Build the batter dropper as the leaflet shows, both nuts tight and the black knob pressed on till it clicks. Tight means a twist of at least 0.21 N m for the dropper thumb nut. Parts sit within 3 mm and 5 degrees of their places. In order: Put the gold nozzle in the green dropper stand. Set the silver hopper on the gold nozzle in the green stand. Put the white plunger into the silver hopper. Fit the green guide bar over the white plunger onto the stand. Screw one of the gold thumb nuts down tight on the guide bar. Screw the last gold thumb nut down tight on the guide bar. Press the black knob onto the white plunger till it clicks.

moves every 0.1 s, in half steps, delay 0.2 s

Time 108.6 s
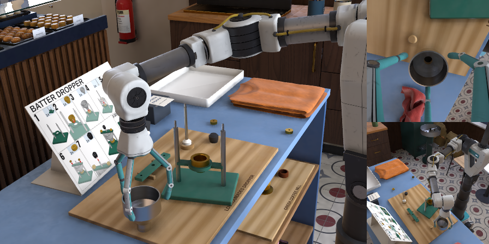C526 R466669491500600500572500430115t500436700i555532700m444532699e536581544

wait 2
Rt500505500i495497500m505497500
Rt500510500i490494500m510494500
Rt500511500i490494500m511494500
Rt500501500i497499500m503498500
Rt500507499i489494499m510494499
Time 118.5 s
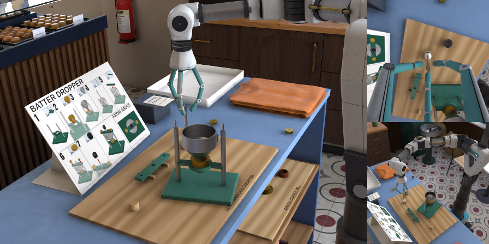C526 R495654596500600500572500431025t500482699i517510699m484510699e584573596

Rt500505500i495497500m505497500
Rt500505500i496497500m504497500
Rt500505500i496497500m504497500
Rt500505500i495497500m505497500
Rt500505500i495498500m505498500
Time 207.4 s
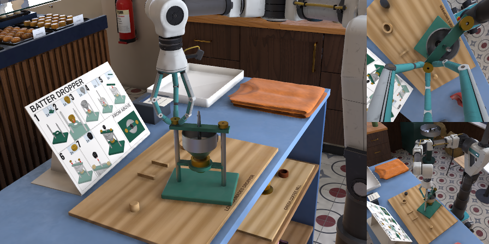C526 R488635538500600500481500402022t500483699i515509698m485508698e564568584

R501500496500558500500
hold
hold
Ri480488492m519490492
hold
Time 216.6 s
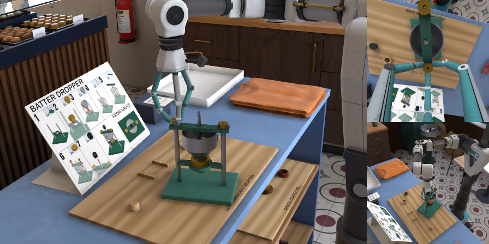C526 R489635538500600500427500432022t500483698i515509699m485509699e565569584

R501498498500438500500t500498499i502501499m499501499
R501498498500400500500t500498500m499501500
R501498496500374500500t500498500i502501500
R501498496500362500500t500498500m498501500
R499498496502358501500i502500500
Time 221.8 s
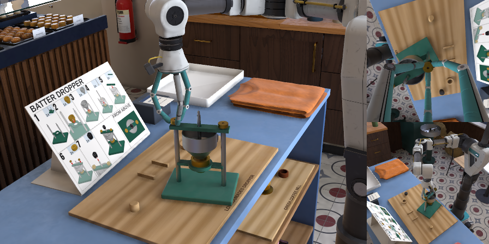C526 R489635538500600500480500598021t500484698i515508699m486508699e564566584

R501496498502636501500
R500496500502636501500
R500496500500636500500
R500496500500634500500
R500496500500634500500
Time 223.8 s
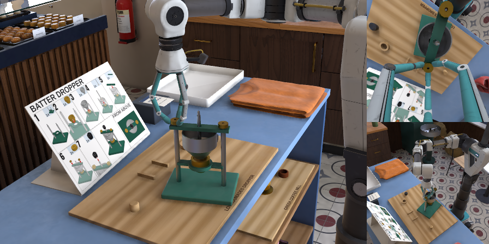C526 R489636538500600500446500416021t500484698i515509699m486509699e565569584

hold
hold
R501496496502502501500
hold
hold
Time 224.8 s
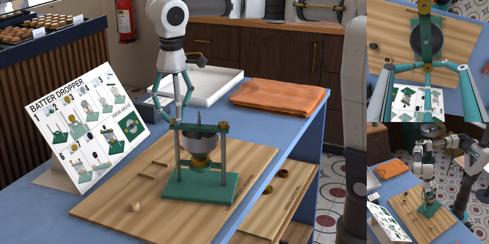C526 R489636538500600500427500432021t500484698i514509699m486508699e565570584

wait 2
R501494496500498500500t500514495i479489491m521488491
R501494496500494500500t500501500i500500501m501500500
R501494496500486500500t500499500i501500500m499500500
R501496496500474500500t500499500i501501500m499501500
R501496496500438500500t500499499i501501499m499501499
R501498498501400498500t500498499i502501499m499501499
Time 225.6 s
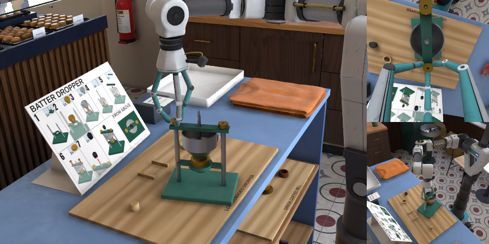C526 R489635538500600500429500430025t500482698i516510700m484509699e565570584

R501498498501372498500t500498500m499501500
R501498496500362500500m499501500
R501498496500360500500t500499501i502501501m498502501
R501498498500358500500t500498501i502501501
R501498498502358501500t500498501m498501501
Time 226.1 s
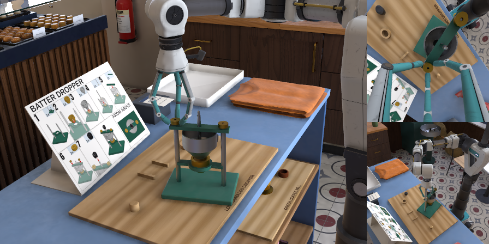C526 R489635538500600500490500400030t500479698i518511699m482510699e564569584

R499498496502358501500t500498501i501500500
R501498496500358500500i501500500
R501498496500358500500
R501498498500358500500
R501498498500358500500
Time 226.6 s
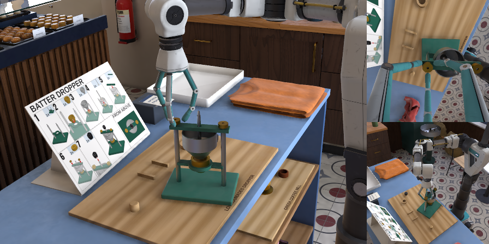C526 R489635538500600500581500441035t500476699i520512699m480512700e564568584

R501498496500358500500
R501498496500358500500
R501498496500358500500
R501498498500358500500
R501498498500358500500
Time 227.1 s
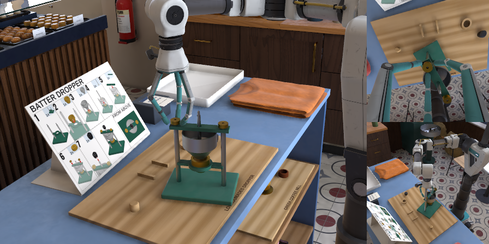C526 R489635538500600500592500540035t500476699i521512700m480512700e564567584

R501498496500358500500
R501498496500358500500
R501498496500358500500
R499498498500358500500
R499498498500358500500
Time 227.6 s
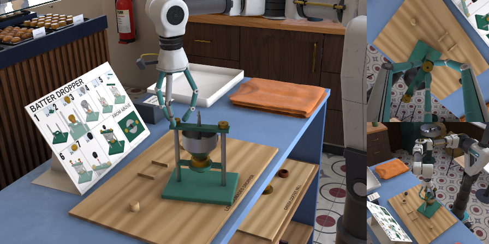C526 R489635538500600500512500599035t500476699i521512700m480512700e565567584

R501498496500358500500
R501498496500358500500
R501498496500358500500
R501498496500366500500
R501498496500404500500
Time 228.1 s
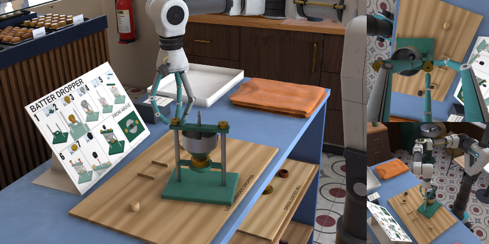C526 R489635538500600500421500561035t500476699i521512700m480512700e565567584

R501498498502448501500
hold
hold
hold
hold
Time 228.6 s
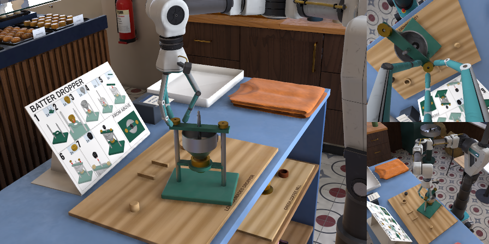C526 R489635538500600500400500502035t500476699i521512700m480512700e565566584

hold
hold
R501500496
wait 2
Rt500505500i496497500m505497500
hold
Rt500505500i496497500m505497500
Rt500501500i499499500
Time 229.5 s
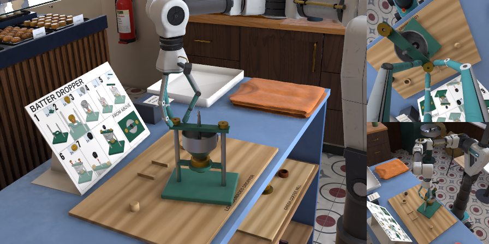C526 R489635538500600500400500502033t500477700i520512700m480511700e565567584

Rt500509497i488493496m513493495
Rt500521492i473485488m527485487
Rt500529488i463479481m537479480
Rt500527489i464480482m535479482
R499496496500510500500t500528488i462479480m536477480
R499496496500528500500t500528488i461479479m537477479
R499496496500560500500i460479479
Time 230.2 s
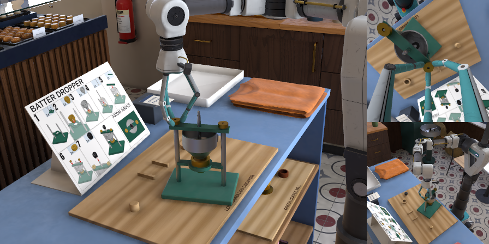C526 R489636538500600500400500502021t500484698i516509699m486509699e565567584

R499496496500592500500
R499496496500616500500
R499496496500630500500
R499496498500634500500
R501496498500636500500
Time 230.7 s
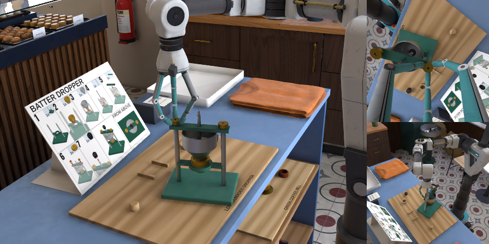C526 R489636538500600500416500555021t500484698i515509699m486508699e565567584

R501496498500634500500
R501496498500634500500e503494503
R501496498500634500500
R501496498500636500500
R501496498500636500500
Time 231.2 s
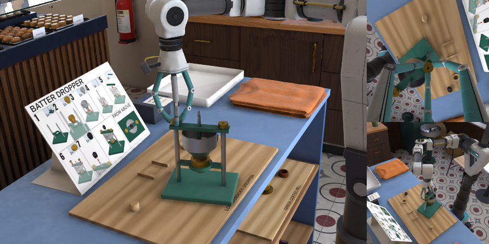C526 R489636538500600500499500600021t500484698i515509699m486508699e564567584

R501496498502636501500
R501496498502634501500
R501496498502634501500
R502496499500634500500
R502496499500636500500
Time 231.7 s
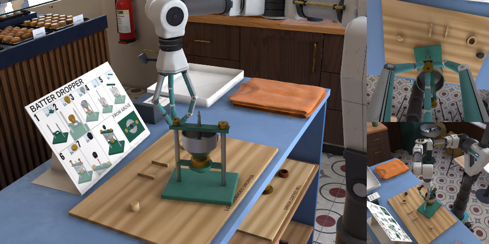C526 R489636538500600500583500556021t500484698i515509698m485508699e564567584

R502496499500636500500i462478480m539478479
R502496499500636500500
R502496499500634500500
R502496499500634500500
R502496499500634500500
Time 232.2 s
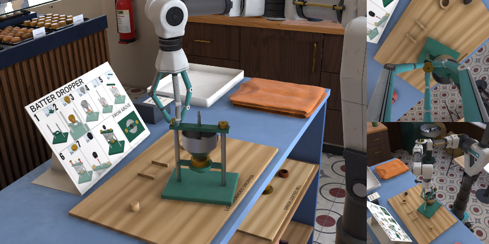C526 R488636538500600500592500461021t500484698i515509699m485508699e565568584

R503496497500636500500
R503496497500636500500
R503496497500634500500
R503496497501634498500
R503496497501634498500
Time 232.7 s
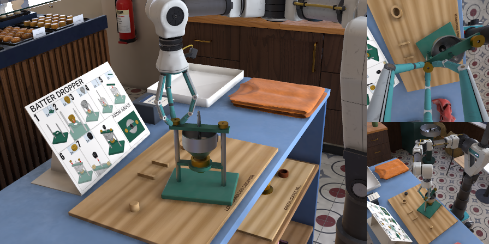C526 R488636538500600499518500402021t500484698i515509699m485508699e565568584

R501496496501624498500
R501496496502604501500
R501496496502574501500
hold
R501496496500516500500
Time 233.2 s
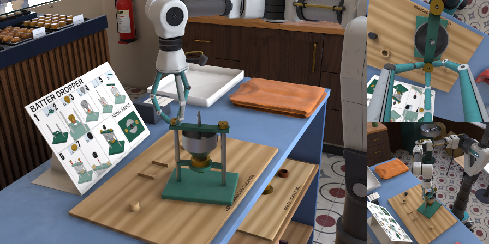C526 R489636538500600500436500424021t500484698i515509699m486508699e565569584

hold
R501496496500502500500
hold
hold
R501496496500498500500t500521492i470482486m530483486
R501496496500494500500t500507498i490494497m511494497
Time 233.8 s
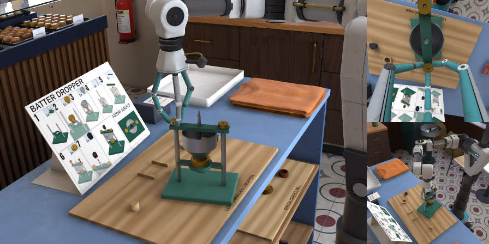C526 R489636538500600500427500432021t500484698i515509699m486508699e565569584

R501496496500486500500t500499500i501500500m499500500
R501496496500474500500t500499500i501501500m499501500
R501498496500438500500t500499500i502501500m499501500
R501498496500400500500t500498500m499502500
R501498496502372501500t500498500i502501500
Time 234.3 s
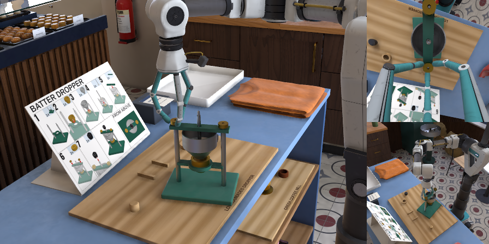C526 R489636538500600500434500425026t500482698i517510699m483509699e565569584

R501498496502362501500t500498499m499502499
R501498496502358501500t500499500i502501500m498502500
R501498498500358500500t500498501
R501498498501358498500t500498501i502501500m498501500
R501498498500358500500t500498501
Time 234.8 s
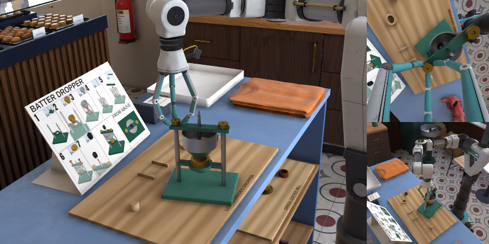C526 R489636538500600500531500405032t500479698i520512699m481512699e565568584

R501498496500358500500t500498501m499500500
R501498496500358500500
R501498496502358501500
R501498496502358501500
R499498496500358500500
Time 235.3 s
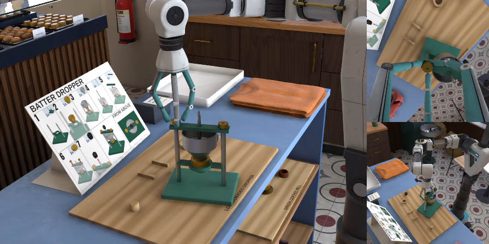C526 R489636538500600500595500469036t500476700i521512699m479512699e565568584

R501498498500358500500
R501498498500358500500
R501498498500358500500
R501498496500358500500
R501498496500358500500
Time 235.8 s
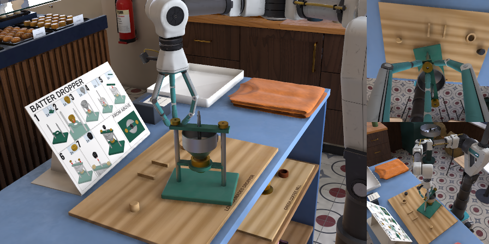C526 R489636538500600500575500566036t500476700i521512699m479512699e565567584

R501498496500358500500
R501498498500358500500
R501498498500358500500
R501498496500358500500
R501498496500358500500
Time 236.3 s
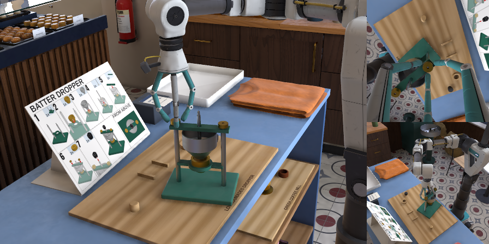C526 R489636538500600500481500598036t500476700i521512699m479512699e565567584

R501498496500358500500
R501498498500358500500
R499498498500366500500
R499498496502404501500
R499498496502448501500
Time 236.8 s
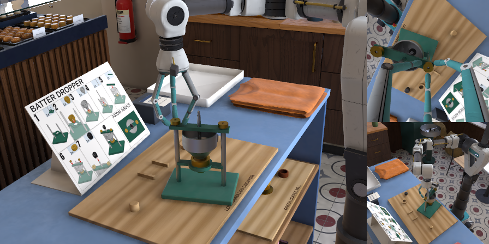C526 R489636538500600500406500533036t500476700i521512699m479512699e565567584

R501498496
hold
hold
hold
Rt500505500i496498500m504498500
hold
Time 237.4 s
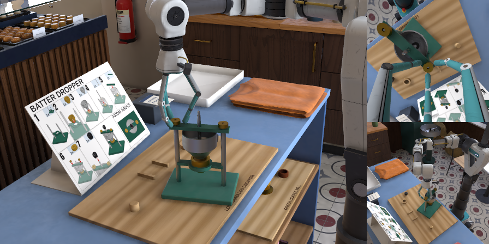C526 R489636538500600500400500502036t500476700i521512699m479512699e565567584

Rt500505500i497498500m504498500
Rt500504500i497498500m504498500
Ri496497500m503498500
Rt500506498i494496498m506496498
Rt500518493i479488491m521488491
Rt500528488i467480483m533481483
R501498496500510500500t500526489i468481484m532482484
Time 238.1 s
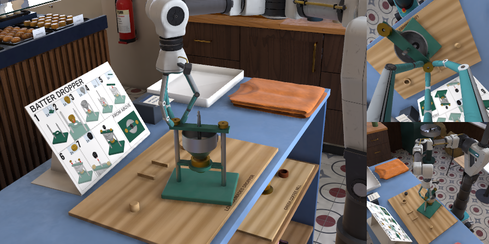C526 R489636538500600500400500502025t500482700i517510700m484509700e565567584

R499498498500528500500t500527489i467479483m535480483
R499496498500558500500t500529488i464477481m537479481
R499496498500592500500i462478480m537477480
R499496496500616500500t500530487
R499496496500626500500i460482480m534476481
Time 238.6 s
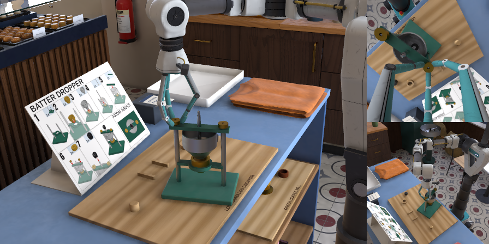C526 R489636538500600500401500516021t500484698i517508699m487510698e565567584

R499496496500630500500
R499496498500632500500
R499496498500632500500i460481480m535475481
R499496498500632500500
R499496498502632501500
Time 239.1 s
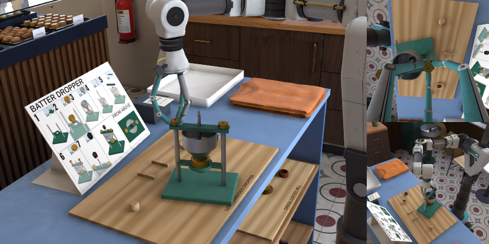C526 R489636538500600500450500587021t500484698i516508699m487509698e565567584

R500496500502634501500e500496500
R500496500502634501500
R500498500500632500500
R500498500500632500500
R502496501500632500500
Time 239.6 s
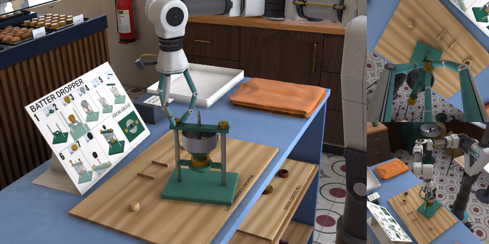C526 R489636538500600500543500590021t500484698i516509699m486509699e564567584

R502496501502632501500t500529488i461481480m535476480
R502496501502632501500
R502496501502634501500
R502496499500634500500
R502496499500622500500t500530488i461480480m537477480
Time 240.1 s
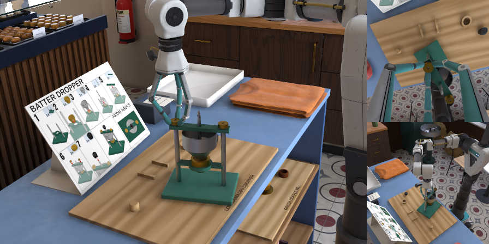C526 R488636538500600500599500516021t500484698i515509698m486508699e564568584

R504496499500602500500
R504496499500572500500
R505496497500542500500
hold
hold
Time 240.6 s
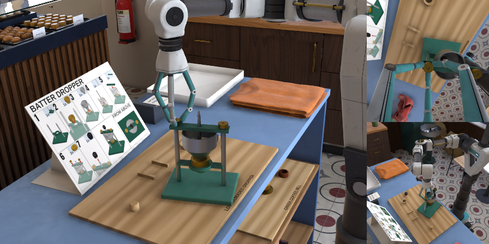C526 R488636538500600500579500439021t500484698i515509698m486509699e565569584

Rt500529488i461482480m535475480
hold
hold
R502496499502506501500i460483480
R502496499502514501500
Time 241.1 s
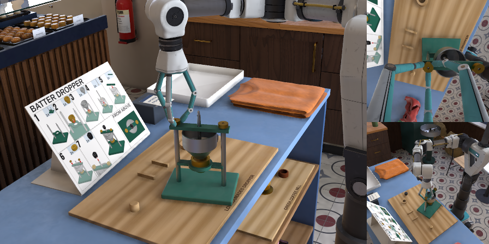C526 R488636538500600499574500432021t500484698i516508698m486509699e565569584

R503496497501520498500i459482480m536474479
R503496497501520498500
R503496497500520500500
R505496497500522500500
R505496497500522500500
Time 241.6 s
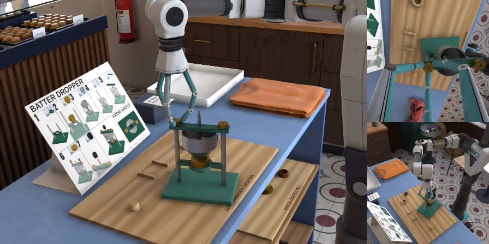C526 R488636538500600500567500426020t500484698i515509698m486509699e565569584

R503496497500522500500
R503496497500522500500i459483480m535474479
R505496497500522500500
R505496497500522500500
R503496497501522498500
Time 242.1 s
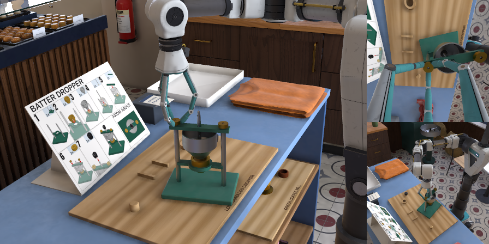C526 R488636538500600500553500415020t500484698i516508698m487509699e565569584

R503496497502522499500i458485479m534473479
R503496497502522499500
hold
R505496497500508500500m534471479
hold
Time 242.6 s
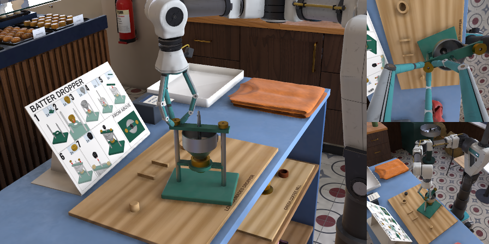C526 R488636538500600500540500409020t500484698i516508698m487510698e564569584

Ri457486479m533470479
hold
hold
R503496497500508500500
R503496497500516500500i457487480m533469479
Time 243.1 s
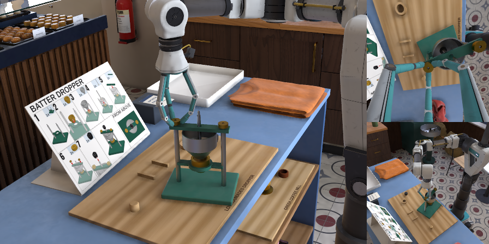C526 R488636538500600500537500407020t500484698i516508698m487510699e565569584

R503496497500522500500
R503496497500522500500t501528489i456488479e498492499
R503496497500516500500
R503496497500510500500
hold
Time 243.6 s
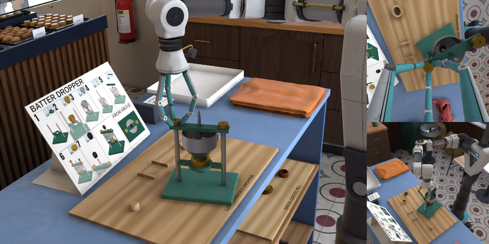C526 R488636538500600500528500404020t500484698i516508698m487510699e565569584

Rt501528489i456489479m532468479
hold
hold
R503496497501508498500
R503496497501516498500
